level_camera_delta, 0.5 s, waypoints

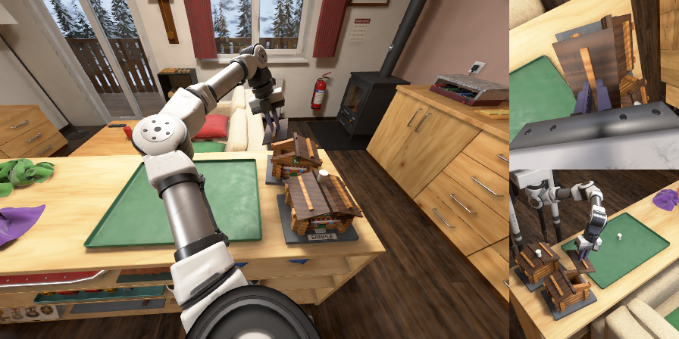R 75 301 569, 35 93 -6, 92 -36 -15, 11. Base. Camera 529, 0 67 74, 100 0 0

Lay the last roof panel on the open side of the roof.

R534567510500493498495 B500500500
